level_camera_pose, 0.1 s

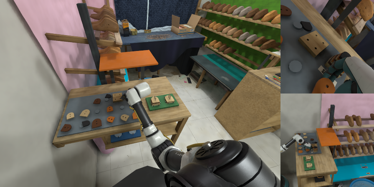R -48 579 515, 0 100 0, -45 0 89, 47, tips 15 15 124, 24 77 126, 6 78 125, -10 41 58, -21 41 52. Base. Head -31 44. Camera 624, 0 69 72, 100 0 0
R488645379500600500455500589047t500500500i500500500m500500500r500500500l500500500 B500500500 E500500

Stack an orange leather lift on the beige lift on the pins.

R490633379500600500456500590032t500511498i500494499m500494499r500501499l500501499
